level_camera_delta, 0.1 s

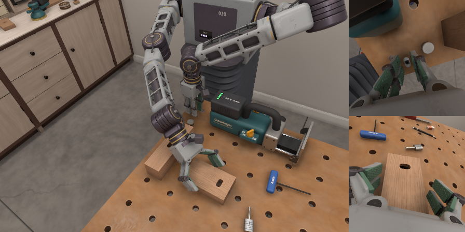R 40 705 412, 52 63 -58, -73 -3 -69, 112. L 16 701 732, 0 100 0, -61 0 -79, 27. Camera 741, -7 71 70, 100 9 0

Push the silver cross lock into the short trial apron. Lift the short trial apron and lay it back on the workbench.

R501504498500500500500 L500503500
